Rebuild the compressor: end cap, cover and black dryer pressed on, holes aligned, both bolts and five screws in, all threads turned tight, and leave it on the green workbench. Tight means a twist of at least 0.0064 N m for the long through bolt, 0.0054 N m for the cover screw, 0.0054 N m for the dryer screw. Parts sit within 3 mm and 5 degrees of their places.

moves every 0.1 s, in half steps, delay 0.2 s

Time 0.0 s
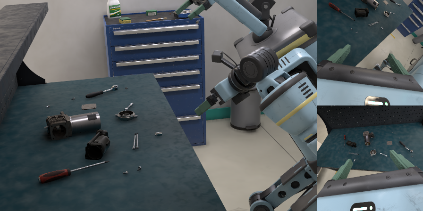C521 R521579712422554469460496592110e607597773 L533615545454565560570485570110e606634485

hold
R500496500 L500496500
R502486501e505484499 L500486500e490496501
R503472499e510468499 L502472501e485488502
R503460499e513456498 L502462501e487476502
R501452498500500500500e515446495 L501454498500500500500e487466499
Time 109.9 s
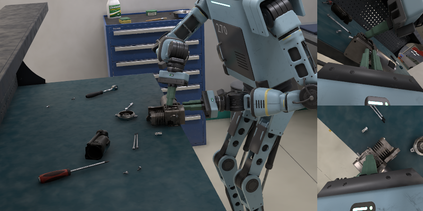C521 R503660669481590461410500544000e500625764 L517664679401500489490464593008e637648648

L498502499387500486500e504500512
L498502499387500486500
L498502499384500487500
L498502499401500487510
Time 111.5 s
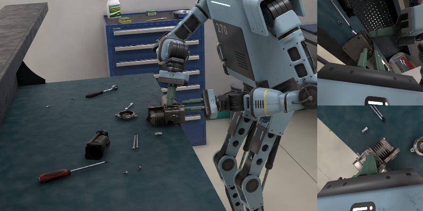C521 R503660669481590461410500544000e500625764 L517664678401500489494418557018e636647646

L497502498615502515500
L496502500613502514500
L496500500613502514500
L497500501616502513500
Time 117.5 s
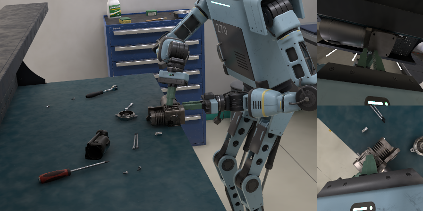C521 R503660669481590461410500544000e500625764 L517664678401500490510519402018e633647641

L496502500527500502500
hold
hold
L496500500452502495482
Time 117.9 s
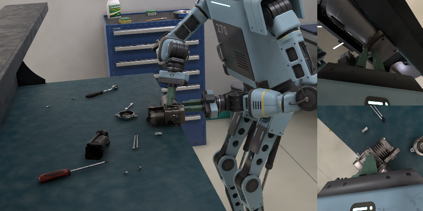C521 R503660669481590461410500544000e500625764 L517664678401500489509549414018e633647641

L496500500405502487500
L496498500387500486500
L497498498384500487500
L497498498384500487500e498500499
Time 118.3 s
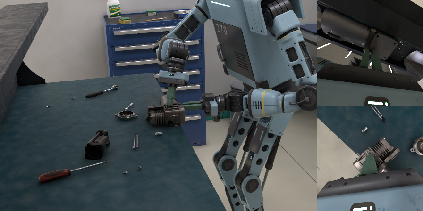C521 R503660669481590461410500544000e500625764 L517665679401500490510496401009e633647641

L496498500384500487500
L496498500384500487500
L496498500384500487500
L496498500384500487500
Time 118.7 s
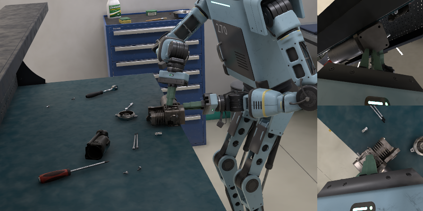C521 R503660669481590461410500544000e500625764 L517664678401500489506421440008e634647642

L497500501384502487500
L497500501385502485500
L497500501385500485500
L497502501384500487500
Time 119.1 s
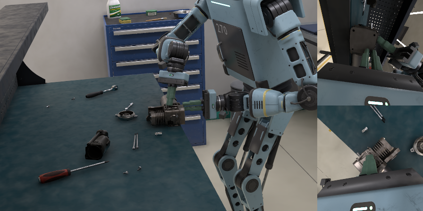C521 R503660669481590461410500544000e500625764 L517664678401500490499401511008e635647643

L497502501384502487500
L496502500385502485500
L496502500385500485500
L496504500385500485500e502502508
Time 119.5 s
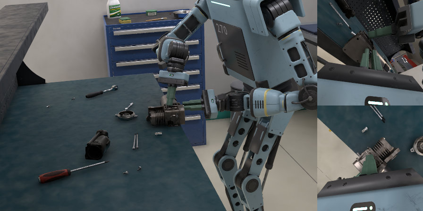C521 R503660669481590461410500544000e500625764 L517664678401500490491454588008e637647646

L497504498385500485500
L497504498384502487500
L497504498393502488500
L497504498433500491500
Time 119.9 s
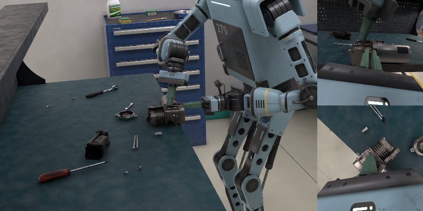C521 R503660669481590461410500544000e500625764 L517664679401499490490539592008e638648649

L497504498474500496500
hold
hold
L500504496453500493500
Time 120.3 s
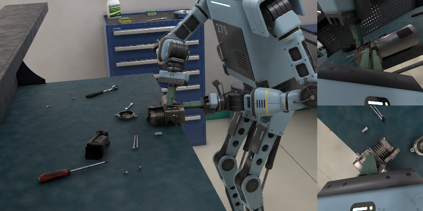C521 R503660669481590461410500544000e500625764 L517664679401499490492565576008e638648650

L501504494414500488500
L501504494436498490500
L501504494477498496500
hold
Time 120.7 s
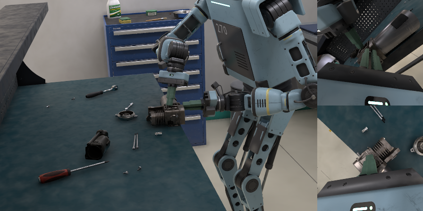C521 R503660669481590461410500544000e500625764 L517664679400500490495590544008e640648653

hold
L499502497500500500500
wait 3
L498500499
hold
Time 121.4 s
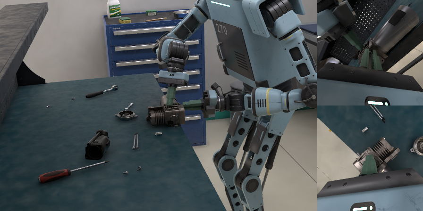C521 R503660669481590461410500544000e500625764 L517664679400500490496590542008e640648653

hold
hold
L500502496545498506510
L502504492593498511509
L501504494612500516500
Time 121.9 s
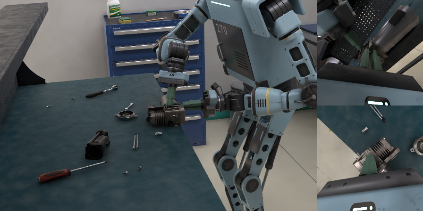C521 R503660669481590461410500544000e500625764 L517664679401500490495588547010e640648652

L499502497614500517500
L498500499613500514500
L498500499613500514500
L497500498615500515500
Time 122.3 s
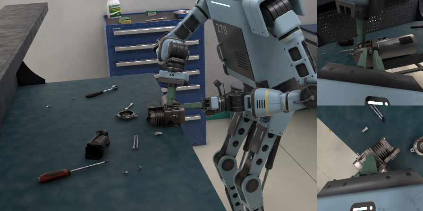C521 R503660669481590461410500544000e500625764 L518664678401499489489524597017e638647648

L498502499615500515500
L498502499615500515500
L498502499615500515500
L498502499613500514500
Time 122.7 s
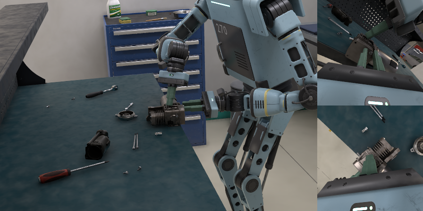C521 R503660669481590461410500544000e500625764 L517664678401500489491441580017e636647645

L498502499613500514500e491498483
L499500497614500517500
L499500497614500517500
L500502500615502515500
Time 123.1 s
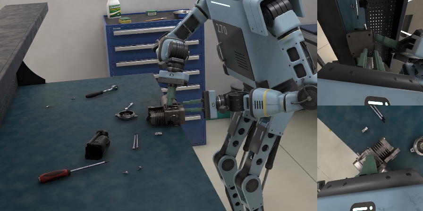C521 R503660669481590461410500544000e500625764 L517664678401500489499400506017e634647643

L498500499615502515500
L498500499613500514500
L498502499613500514500
L498502499615500515500
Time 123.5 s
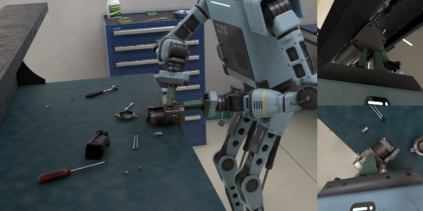C521 R503660669481590461410500544000e500625764 L517664678401499489507424436017e634647641

L498500499615500515500
L498500499615500515500e494498490
L498502499606500514500
L499502497565500508500
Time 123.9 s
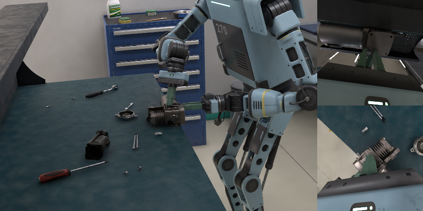C521 R503660669481590461410500544000e500625764 L517664678401500489511500401017e633647641

hold
hold
L498502499500500500500
hold
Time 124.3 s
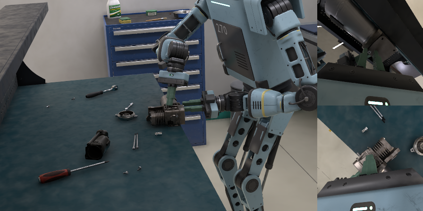C521 R503660669481590461410500544000e500625764 L517664678401500489510549413017e632647640

hold
L499500502452502495482
L498498503405502487500
L498500499390500485500
L498502499387500486500
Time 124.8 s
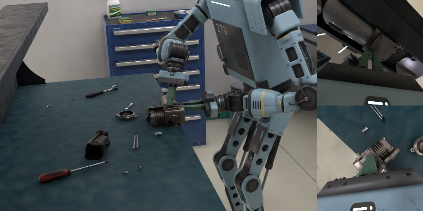C521 R503660669481590461410500544000e500625764 L517664678401500490510516402009e633647640

L499502497385498485500
L499502497387498486500
L499500497387498486500
L499500497385498485500e502500504
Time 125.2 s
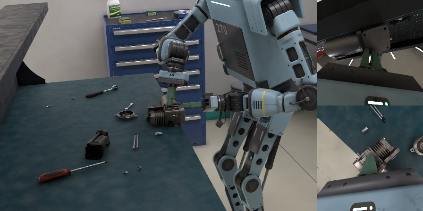C521 R503660669481590461410500544000e500625764 L517664679401499490508435424009e634647642

L499500497387498486500
L499500497387500486500
L499500497387498486500
L499500497386498488500
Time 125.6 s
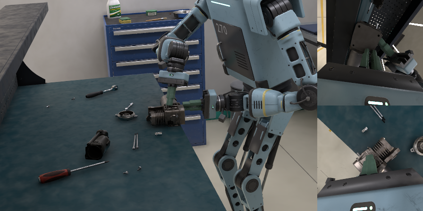C521 R503660669481590461410500544000e500625764 L517664679400500490500400501009e634647643

L499500497384500487500
L499500497385500485500
L499500497387500486500
L499500497386500488500
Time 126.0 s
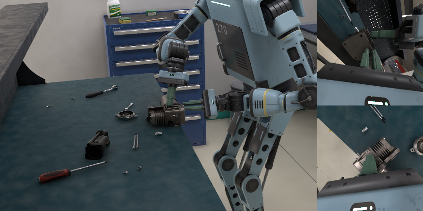C521 R503660669481590461410500544000e500625764 L517664679401500490492437577009e636647646

L499498497386500488500
L499498497387500486500
L501500498387500486500
L501500498393500488500
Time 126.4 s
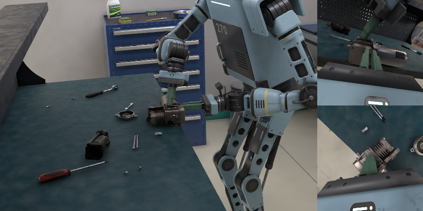C521 R503660669481590461410500544000e500625764 L517664679401500490490507599009e637647648

L499502497432500492500
L499502497476500497500
hold
hold
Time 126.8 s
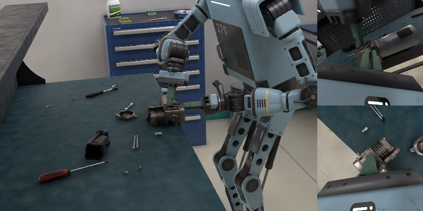C521 R503660669481590461410500544000e500625764 L517664679400499490492564576008e639648651

L499500497453498493500e504502509
L502500497412496487500
L501500498435498492500
hold
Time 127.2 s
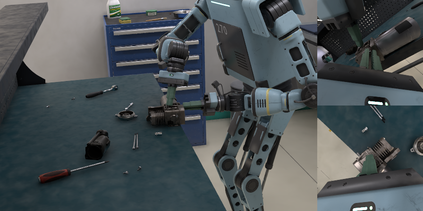C521 R503660669481590461410500544000e500625764 L517664678401500489494586551009e640648653

hold
hold
L498500499500500500511
hold
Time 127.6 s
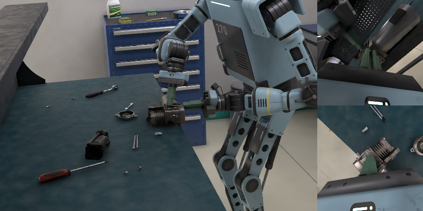C521 R503660669481590461410500544000e500625764 L517664678401500489495591542007e640648654

hold
L498502499
hold
hold
R497480510503502499540 L523500500
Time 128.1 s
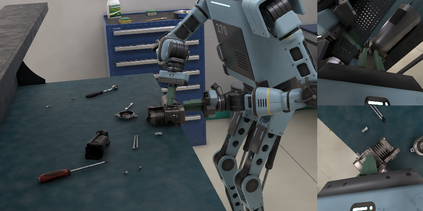C521 R503660669481590461410500544000e500625764 L517664678401499489495591542018e640648654

R492444521503504499500 L546500497505502499500
R477440547500508500500 L540490475520508498500
R464472579500512500500 L522482448535514495500
R453492595497516501500 L503474425548520494500
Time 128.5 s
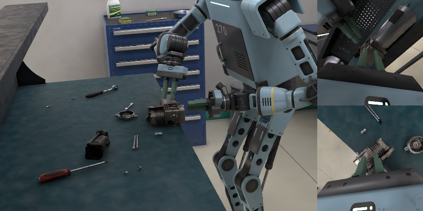C521 R500651674480590462412500547036e497623767 L524663676400501492497588548018e646643648

R453496595497516501500 L493468414555524491500
R462498580500514500500 L491470422549522492500
R471500564500510500500 L494476436541516494500
R474500559500510500500 L494480443536514494500e471430408
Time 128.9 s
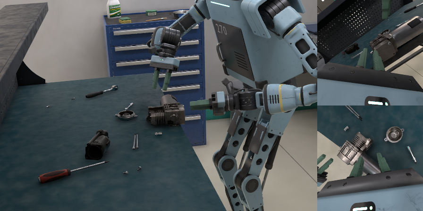C521 R492649693475590463417500556040e494624782 L524658661401508508511567573018e646634630

R473498556500510500500 L495480446535514495500e459418405
R473500554500510500500 L493480445535514495500
R473500554500510500500 L495480446535514495500
R475502557500508500500 L495482446535512495500
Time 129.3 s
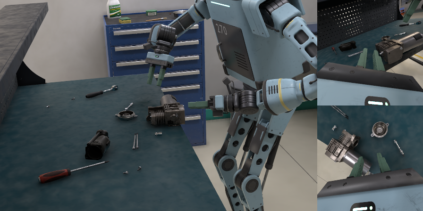C521 R485648707472589465422500562040e494622799 L522652647403508524525541588018e637613605

R474498559499508502500 L495478446538514495500
R470498561499510502500 L495476441541516494500e463436464
R468498565500512500500 L494474436541516494500e468446472
R475500550500510500500 L496478449532514493500e480470486
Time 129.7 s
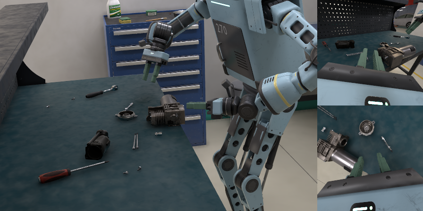C521 R480648720468589467426499568040e495620812 L521648635407504536536514592018e629597595

R490500524 L499492478516506496500e491488495
hold
L500502500
hold
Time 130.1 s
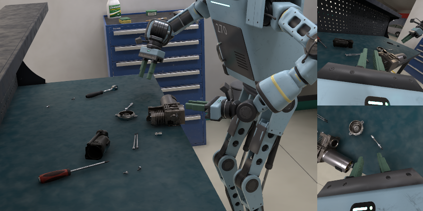C521 R477647727467589468429499571040e497619819 L521645628409501542542500591018e626593593

hold
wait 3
B500500503
B501499510
L500500500 B503498521
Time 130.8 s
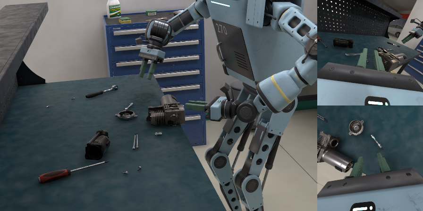C521 R477648727467589468429499571040e496619818 L521645628409501542542500591018e627593593

B505497532
R498502499 B506496542
B507496551
B508496559
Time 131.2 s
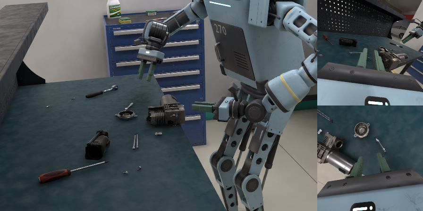C521 R476648719469589466424499565040e490619813 L527645623406501535535500594018e633593596

L500500500 B509495565
B509494570
B510494575
B511494577
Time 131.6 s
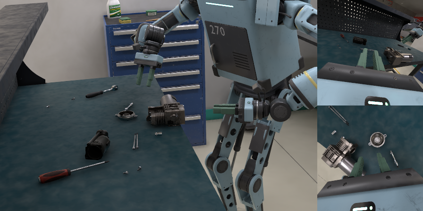C521 R477648695478589460412499548040e470619788 L547645613401501514514500599018e659593610

B511494578
B510494577
B510494574
B509494570
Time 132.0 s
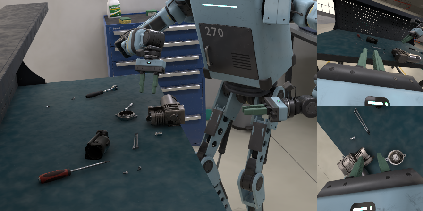C521 R484648670488589456403499525040e455619759 L572645606401501490490500599018e681593630

B509495564
B508495557
B507496550
L500500500499500502500 B505497541
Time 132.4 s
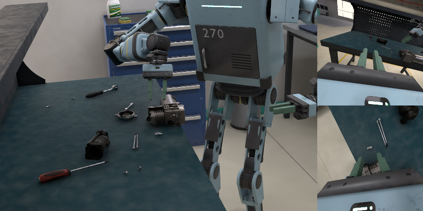C521 R494648650497589454400499506040e448619732 L593645606404501470470500596018e695593651

B504497530
B502498519
B501499509
hold
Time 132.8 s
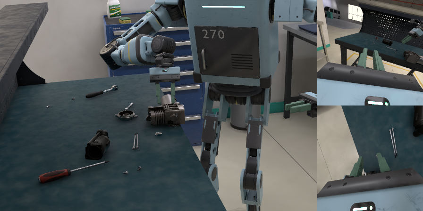C521 R501648642501589454400499496040e447619718 L604645607408500461461500592018e700593662

hold
R466504533505532484500
R431510566510564468500
R417512581512576465500
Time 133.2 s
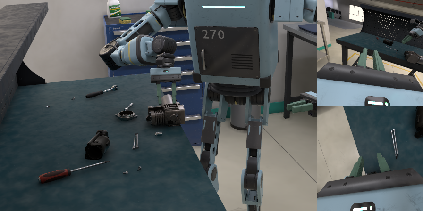C521 R500648642502589454400501498040e447619718 L604645607408500461461500592018e701593663

R420512580512576465500
R421512578511578467500
R419512577512578468500e467442606
R419512577513578470500e468422600
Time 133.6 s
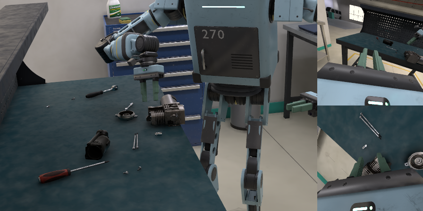C521 R481651662501592462424526560040e438614746 L604645608408500461461500592018e701593663

R418510579512578472500
R420510580512580472500
R420512580513580475500
R420512580513580478500
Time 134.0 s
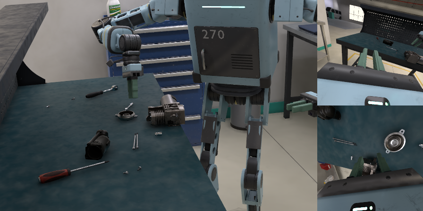C521 R463653680502595469478531593040e432592767 L604645608408500461461500592018e701593663

R420510580513580478500e508346526
R418508579512580479500
R418508579511582481500
R420510580513582482500
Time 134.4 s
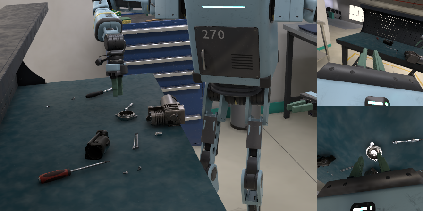C521 R446655697502597477541520589040e433560774 L604645607408500461461500592018e701593663

R420510580512582484500
R421510578513582487500
R421510578513580487500
R422510579513580489500
